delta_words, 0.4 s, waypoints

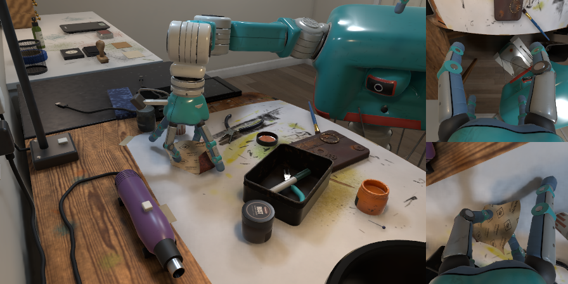R -53 354 542, -7 99 -9, 58 11 81, 22, tips 0 -18 122, 87 0 116, 0 17 121, -86 0 116. L 415 92 620, 0 100 0, -97 0 26, 126, tips 0 73 123, 73 0 123, 0 -73 123, -73 0 123. Camera 369, 1 52 86, 100 -1 0

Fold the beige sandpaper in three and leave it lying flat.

R right 4 up 2 away 2 tipnear 4 ccw 10 tipleft 3 close 2t500500500i507500494m500499501r495500496 L right 0 tipaway 0
